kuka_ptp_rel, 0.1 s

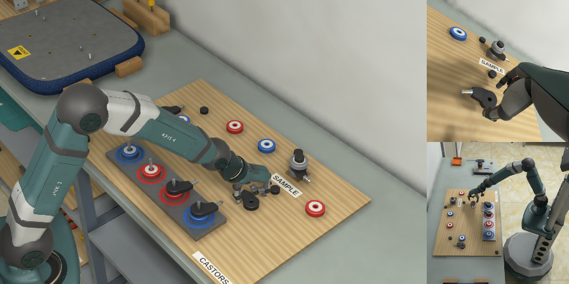R joints -9 22 113 7 8, 605 110 48, 0 8 -100, 100 5 0, 35, tips 15 12 124, 15 81 125, 6 43 75. Torso joints 478. Base. Camera 174 -992 1264, 22 72 -66, 96 -29 0

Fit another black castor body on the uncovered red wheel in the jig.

PTP_REL {A1 -0.07, A2 0.65, A3 0.11, A4 -0.77, A5 0.05}
GRIP(26.8)
